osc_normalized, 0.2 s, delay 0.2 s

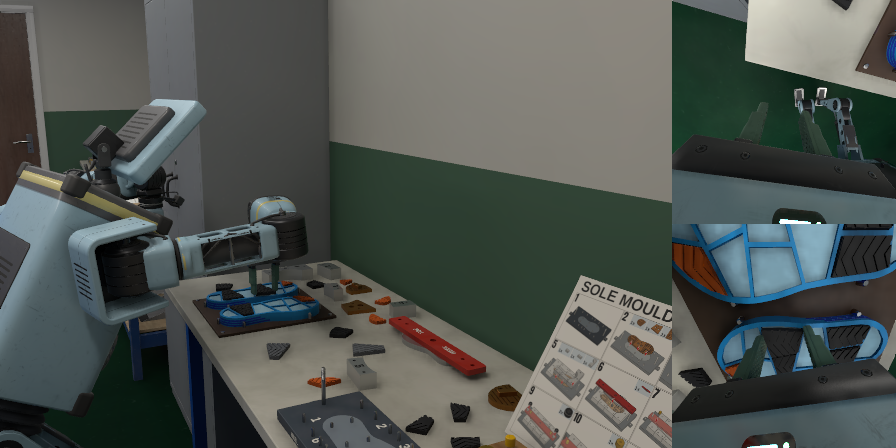R 527 -59 42, -1 1 -100, -99 17 1, 52. L 362 250 124, 0 0 -100, -28 -96 0, 44. Base. Camera -440 -1464 584, 64 74 -21, 75 -66 -1

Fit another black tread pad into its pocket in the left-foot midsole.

[0.001, 0.000, -0.012, 0.000, 0.000, 0.000, 0.14, 0.000, 0.000, 0.000, 0.000, 0.000, 0.000, 0.21, 0.000, 0.000, 0.000]
